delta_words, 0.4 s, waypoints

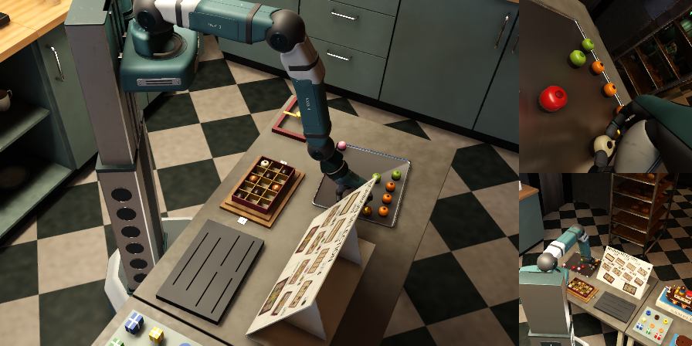R 299 1216 1058, -1 98 -20, 100 0 -9, 12, tips 17 28 106, 18 65 107, 6 43 71. Base. Camera 1231, 1 71 70, 100 -2 0

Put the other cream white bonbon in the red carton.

R up 14 close 3t500501500i501497499m500500496 B500500500
